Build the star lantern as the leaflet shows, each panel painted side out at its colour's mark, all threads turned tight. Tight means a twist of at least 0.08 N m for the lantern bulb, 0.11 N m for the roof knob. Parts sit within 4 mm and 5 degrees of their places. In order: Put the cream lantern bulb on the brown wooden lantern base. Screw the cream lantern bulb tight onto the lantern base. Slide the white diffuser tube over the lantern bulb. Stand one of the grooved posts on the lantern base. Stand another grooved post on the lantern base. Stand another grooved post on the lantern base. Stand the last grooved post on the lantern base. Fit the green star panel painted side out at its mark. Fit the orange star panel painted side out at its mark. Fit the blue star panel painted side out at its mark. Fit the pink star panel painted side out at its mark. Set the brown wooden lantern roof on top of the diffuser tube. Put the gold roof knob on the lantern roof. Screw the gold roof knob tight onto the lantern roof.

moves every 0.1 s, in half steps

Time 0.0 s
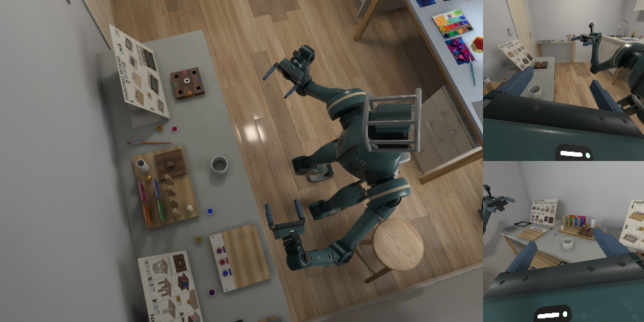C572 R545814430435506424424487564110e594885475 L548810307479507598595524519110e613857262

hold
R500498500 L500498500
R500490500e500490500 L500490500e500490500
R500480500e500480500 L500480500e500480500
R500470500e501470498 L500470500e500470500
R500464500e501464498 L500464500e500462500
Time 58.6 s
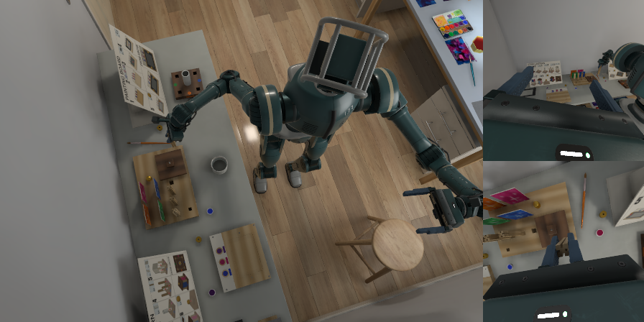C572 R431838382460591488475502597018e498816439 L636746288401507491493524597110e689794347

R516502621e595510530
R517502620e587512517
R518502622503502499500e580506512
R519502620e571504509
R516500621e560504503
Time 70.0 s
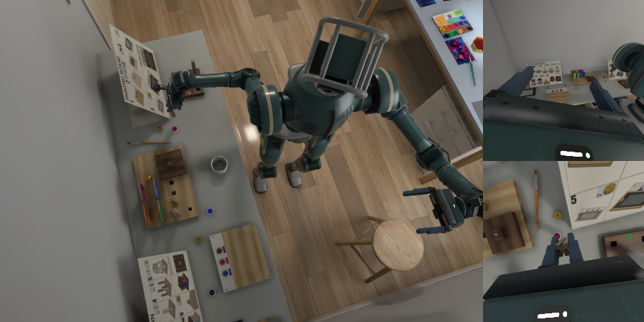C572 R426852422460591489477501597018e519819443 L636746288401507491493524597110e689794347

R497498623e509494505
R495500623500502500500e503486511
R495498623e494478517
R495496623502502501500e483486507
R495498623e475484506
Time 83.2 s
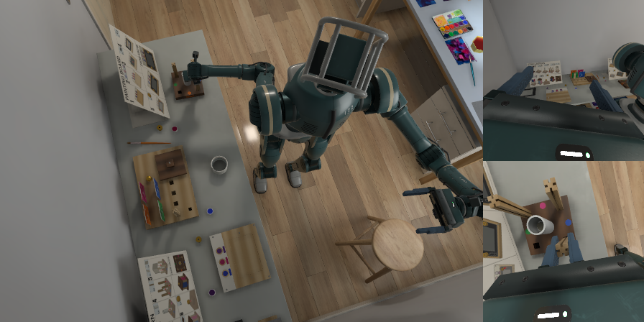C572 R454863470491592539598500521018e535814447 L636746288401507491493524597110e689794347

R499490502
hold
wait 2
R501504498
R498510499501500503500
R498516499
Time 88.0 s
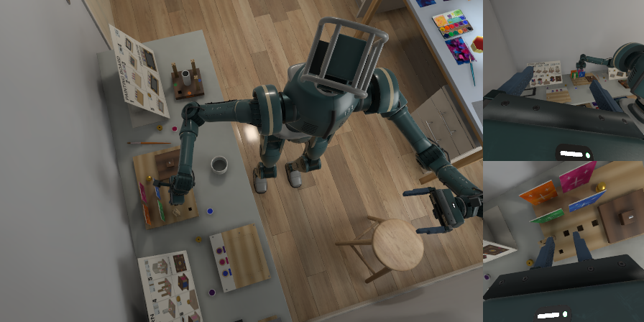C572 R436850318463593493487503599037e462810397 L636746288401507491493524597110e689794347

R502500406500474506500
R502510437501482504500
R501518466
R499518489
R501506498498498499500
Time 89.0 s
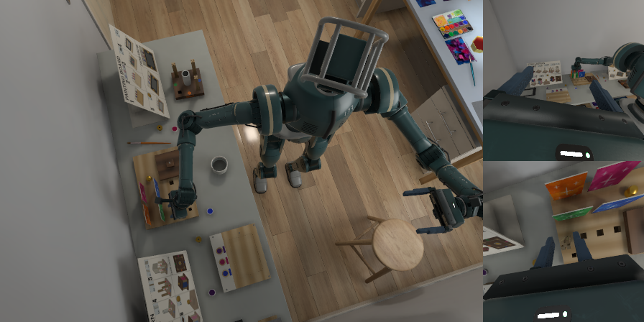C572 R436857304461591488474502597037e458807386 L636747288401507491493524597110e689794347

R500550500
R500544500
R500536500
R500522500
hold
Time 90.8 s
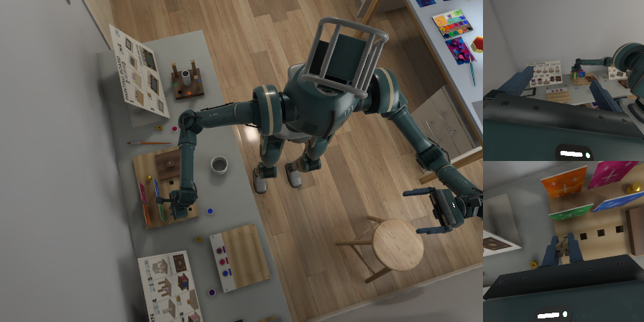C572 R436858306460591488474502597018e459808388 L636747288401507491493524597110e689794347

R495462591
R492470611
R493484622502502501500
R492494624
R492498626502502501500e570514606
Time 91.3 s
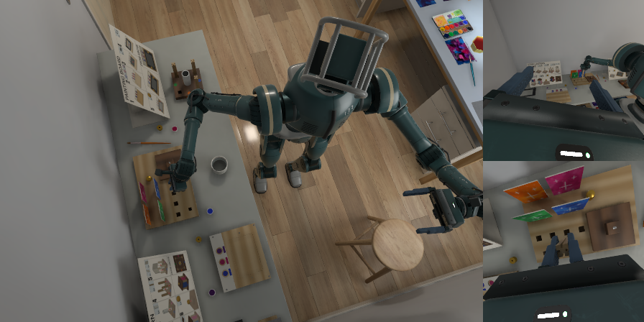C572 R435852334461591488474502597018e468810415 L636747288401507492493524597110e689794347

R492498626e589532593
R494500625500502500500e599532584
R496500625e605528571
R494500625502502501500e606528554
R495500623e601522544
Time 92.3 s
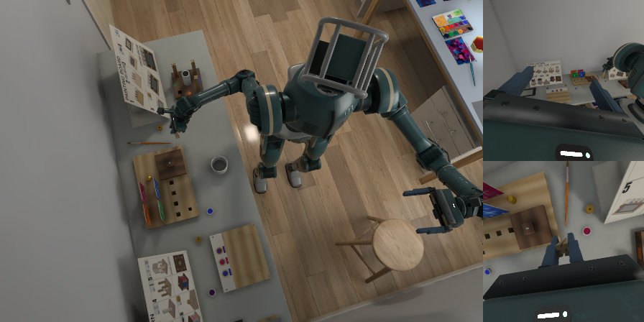C572 R431852398460591489476502597018e516820442 L636747288401507491493524597110e689794347

R495498623e547502505
R495500623e535502501
R495500623e523508495
R495498623e513498500
R495498623e503496503
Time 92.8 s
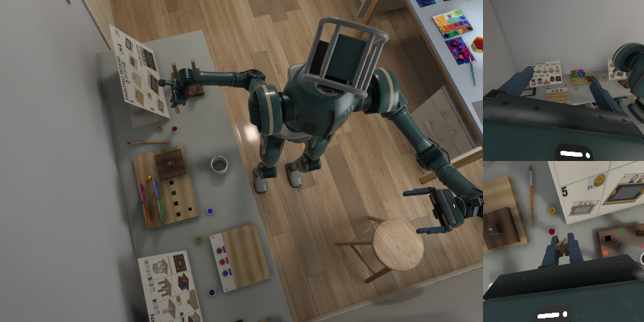C572 R430852428460591489477502597018e525821442 L636746288401507491493524597110e689794347

R493498622502502501500e492494504
R494500618e488488511
R494504599e487480515
R496510577e490482511
R497520547e492494504
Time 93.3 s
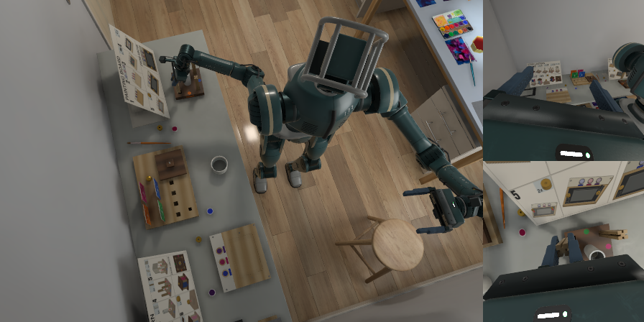C572 R429852457459591490478501598018e522817445 L636746288401507491493524597110e689794347

R498526525500502500500
R499530508
R499530502
R500520500
hold
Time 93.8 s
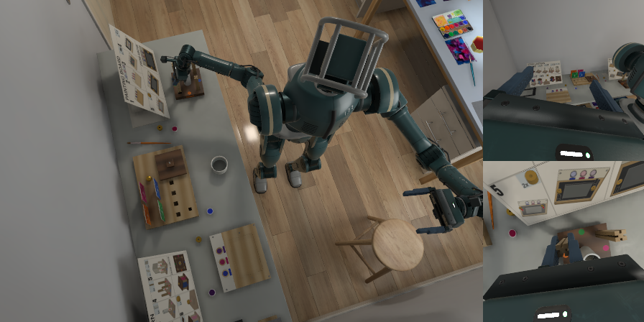C572 R428860462459591490479501598018e522818444 L636746288401507491493524597110e689794347

hold
hold
R501508498
R501516498
R501524498
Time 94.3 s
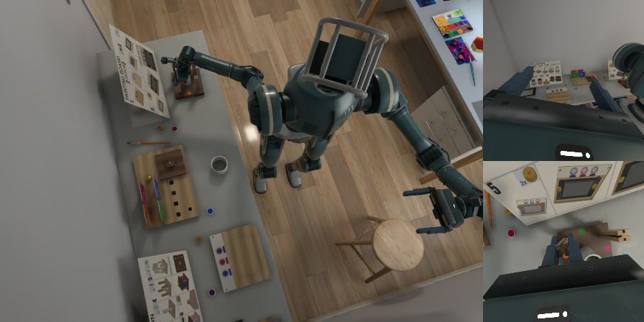C572 R428862461459591490479501598018e522819444 L636747288401507491493524597110e689794347

R501522498
R501514498
hold
R500502500
hold
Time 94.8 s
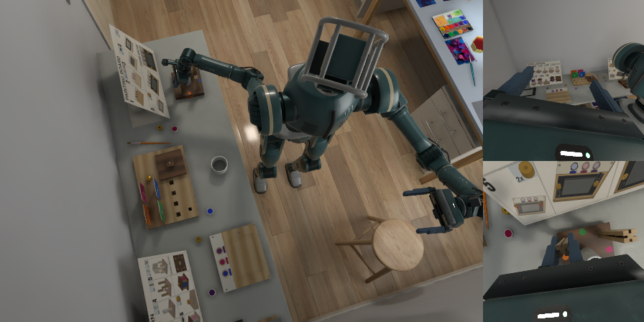C572 R428864461459591490479501598018e522820443 L636747288401507491493524597110e689794347

R500502500
R500508500
R500518500500500500519
hold
R500506500
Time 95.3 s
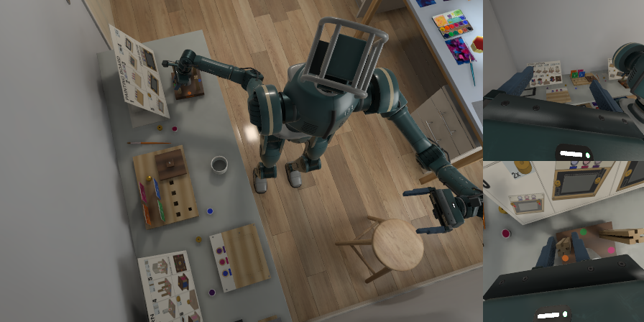C572 R428867461459591490479501598032e522820442 L636747288401507491493524597110e689794347

R500500500
hold
hold
hold
hold
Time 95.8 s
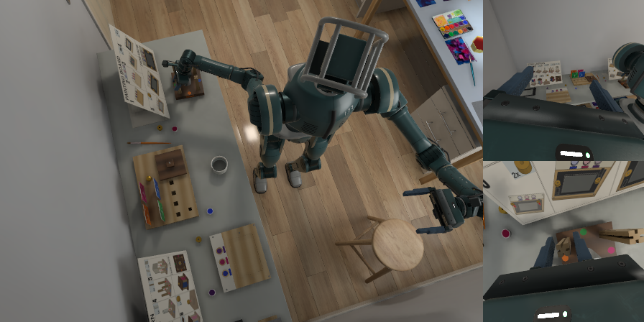C572 R428867461459591490479501598037e522821442 L636747288401507491493524597110e689794347

R500474500e497496503
R501448498e497488508
R498434493501502498500
R498440480499504497500
R498458444496514494500
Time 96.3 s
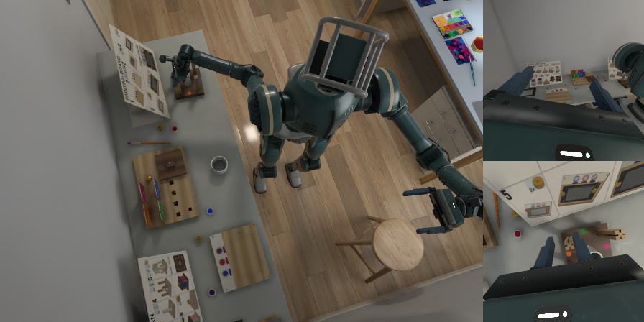C572 R428854458460591491481502598037e522817445 L636747288401507491493524597110e689794347

R497480408491524491500e492518487
R494496384489530488500e481532475
R493502375489532488500e473534468
R494502374489534488500e466534463
R494504372490534486500e459534459
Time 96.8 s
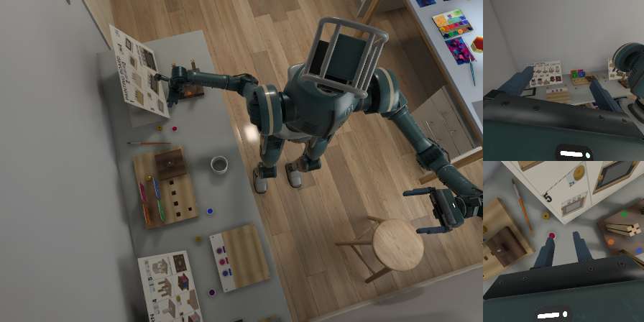C572 R427853431467594492507511599037e517824438 L636746288401507491493524597110e689794347

R494504372490534486500e451526463
R494502374491534489500e449508475
R493502375491536489500e444494485
R494502374491536489500e435486487
R494502372494536487500e426482482
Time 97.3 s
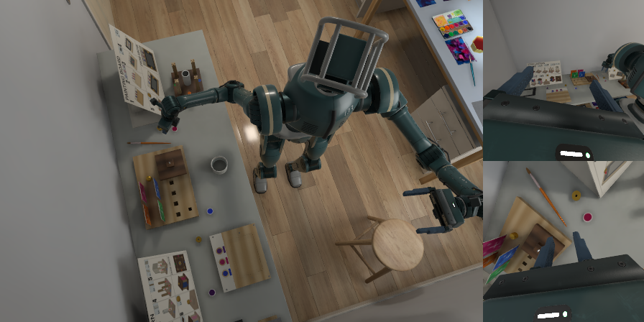C572 R425853394476597494541516590037e503826432 L636747288401507491493524597110e689794347

R494502372494536487500e419480471
R494502374494536487500e418478462
R496500374493536489500e417476453
R496500374495534490500e416474442
R494502372495536490500e417474432
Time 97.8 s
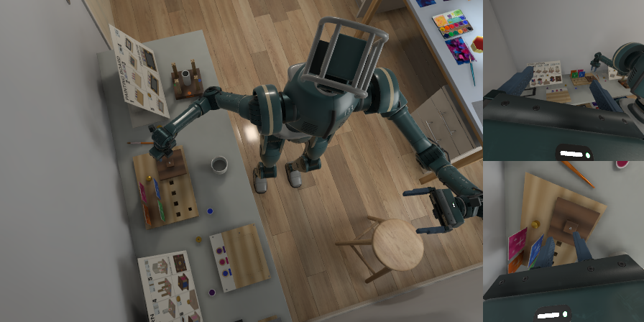C572 R424853361485599496568513572037e481820421 L636747288401507491493524597110e689794347

R494502372496536488500e424474420
R494500372496536488500e430468413
R495500370497536489500e439470404
R496502372499536491486
R498502373499536491500
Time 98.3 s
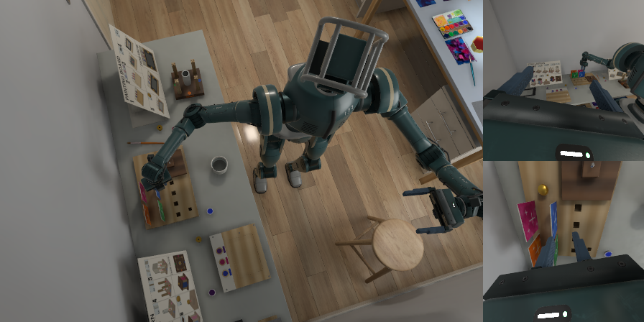C572 R423854328494600498589506545030e463813397 L636747288401507491493524597110e689794347

R497502377499534491500
R497502396499528491500
R496506418498522493500
R499516451497514495500
R501526477
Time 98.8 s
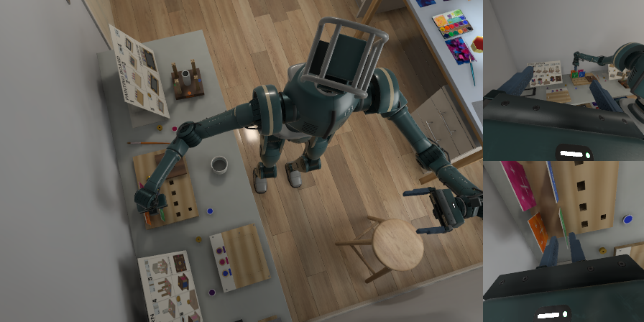C572 R422856307500600499597500526023e459806373 L636747288401507491493524597110e689794347

R502522494
hold
R500500500500500500500
hold
R500502500
R499516502
R499530504501502503500
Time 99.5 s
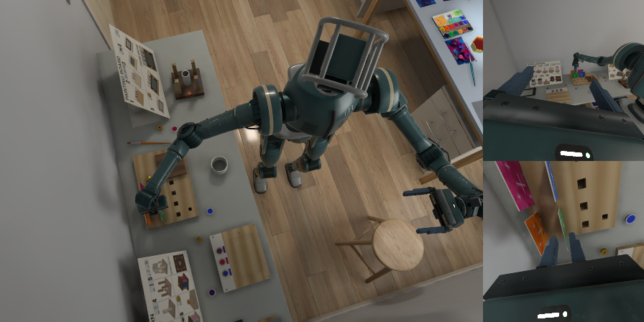C572 R422859306500600499597500526023e459807373 L636747288401507491493524597110e689794347

R499538504
R499538502
R500534500
R500528500
R501516498
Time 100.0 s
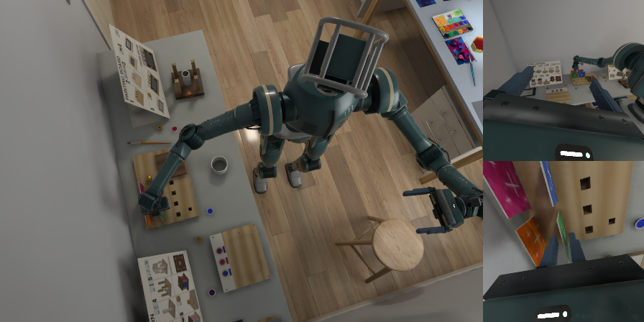C572 R421868307499600499597501525023e461810372 L636747288401507491493524597110e689794347

R500506500
hold
R500500500500500500478
hold
hold
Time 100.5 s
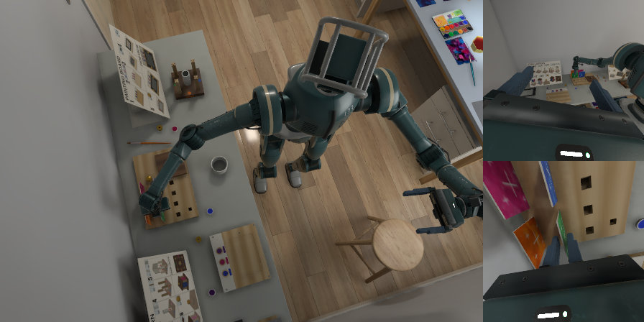C572 R422869307499600499597501525011e461810372 L636746288401507491493524597110e689794347

hold
hold
hold
hold
hold
R500476500
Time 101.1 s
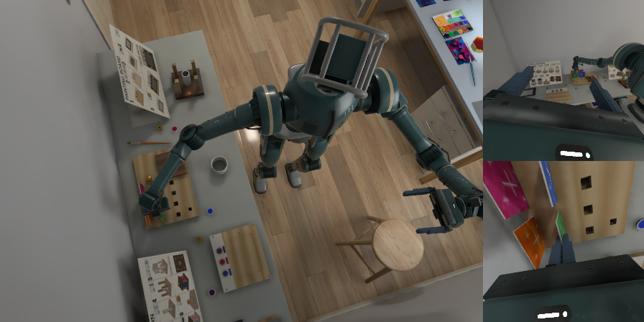C572 R422868307499600499597501525001e461810372 L636747288401507491493524597110e689794347

R500450500
R500434500500498500500
R499428502500496500500
R500410500500492500500
R501394504500486500500e484468499
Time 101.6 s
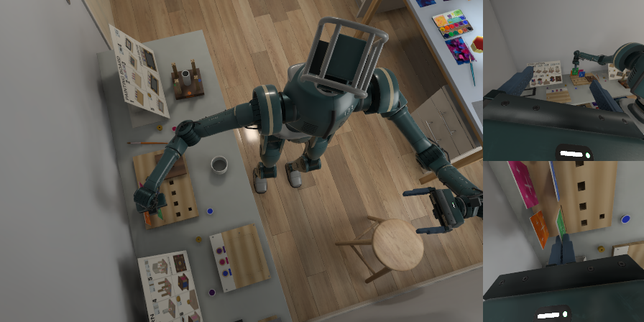C572 R422848307499600499596502530001e458805374 L636746288401507491493524597110e689794347

R500392525502474501500e484468516
R501406553503462499500e482466542
R502440583501450498500e487476576
R505472605501444498500e498490601
R504490620502440501500e513508608
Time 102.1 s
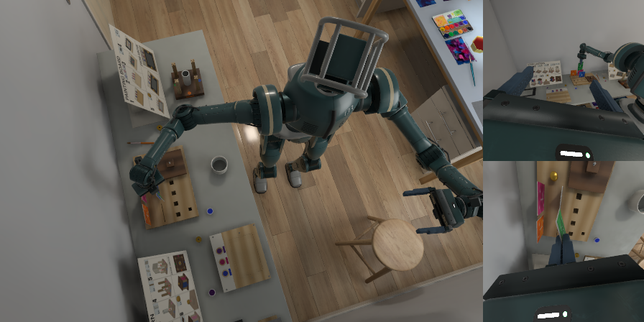C572 R422831325499600499576502564001e455799388 L636747288401507492493524597110e689794347

R503494623502438501500e524516605
R504498626503436499500
R504498626503436499500
R504498626501436498500
R504498626501436498500
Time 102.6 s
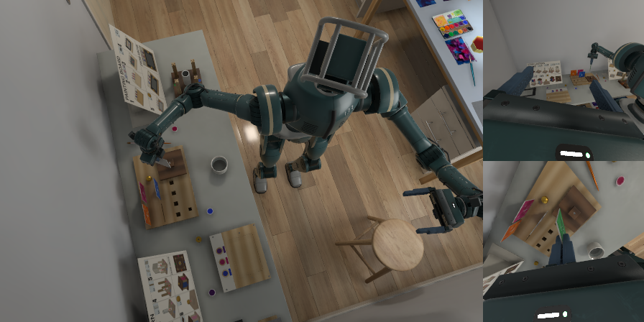C572 R424830358499600499529502596001e463802414 L636746288401507492493524597110e689794347

R504498626503438499500e551500587
R505496624502438501500e554500577
R507496625502436501500e559494577
R506496622500436500500e560484573
R505496624501436498500e560478566
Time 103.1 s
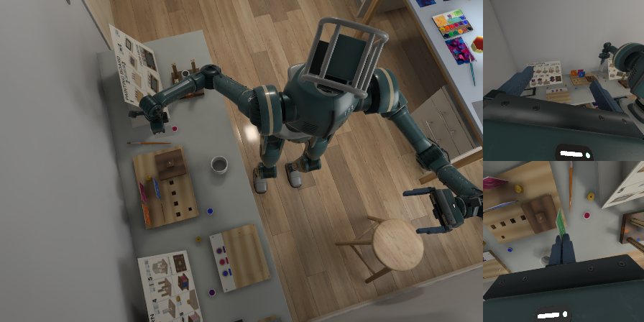C572 R425830387499600499478501598001e478801435 L636746288401507491493524597110e689794347

R505496624503436499500e559486556
R506496622502436501500e557496544
R506496622500436500500e552506532
R506496622501438498500e546504526
R506498622501436498500e539500522
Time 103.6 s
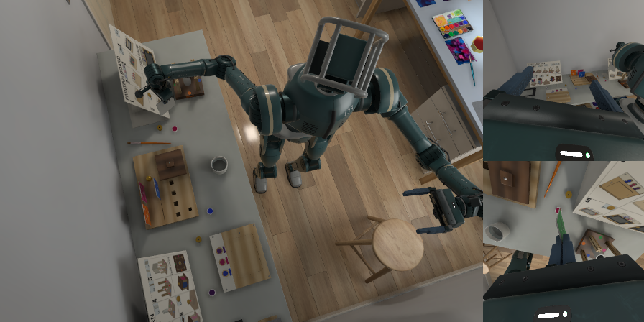C572 R426829422500600499425501567001e492800446 L636747288401507491493524597110e689794347

R506496622502436501500e534500518
R506496622502436501500e527500513
R506496622502436501500e518500508
R506496622500436500500e507498504
R505496618500438500500e498498499
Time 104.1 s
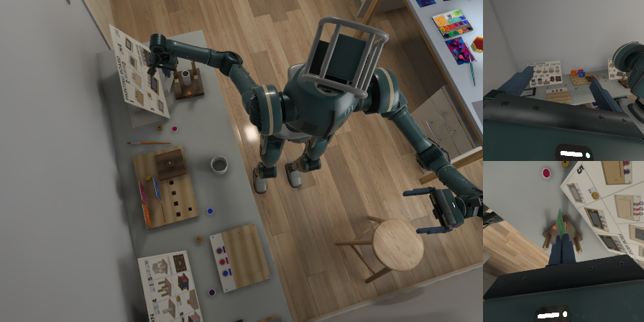C572 R428828454499600498401500516001e498799449 L636747288401507491493524597110e689794347

R504498613502440501500e487496496
R504500594502448501500e481496494
R503504573503460499500e481496494
R500510544503474499500e489496496
R499516523502486501500e495502496
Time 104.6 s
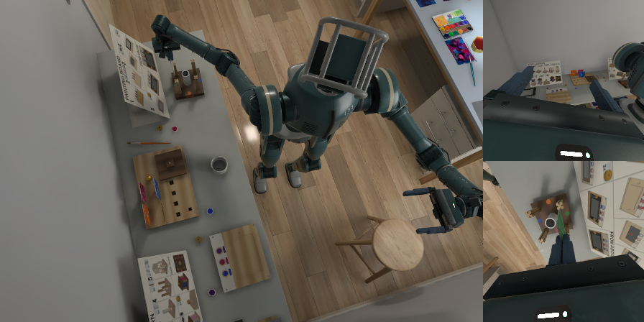C572 R429829474500600498402500480001e495798448 L636746288401507491493524597110e689794347

R497522508e501506498
R497524503e504506499
R500516500
R500504500
hold
hold
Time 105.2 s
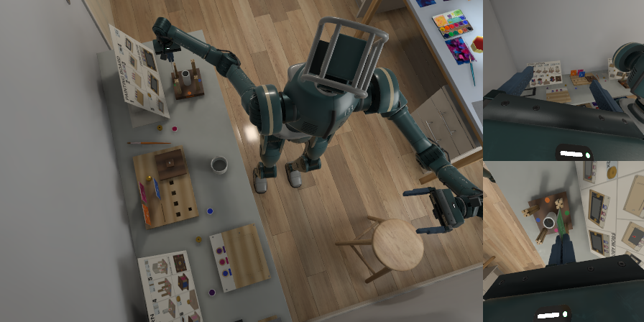C572 R429833475500600499402499479001e496799448 L636747288401507491493524597110e689794347

R501506498
R499512496
R501518496503500499500
R501516496
R501516498
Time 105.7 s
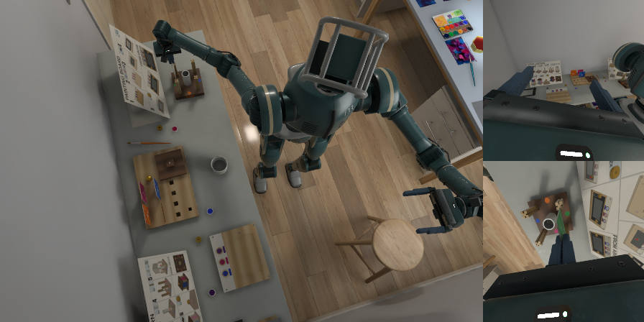C572 R429836474500600500402500479001e496801447 L636746288401507491493524597110e689794347

R500514500
hold
R500504500
hold
R500500500
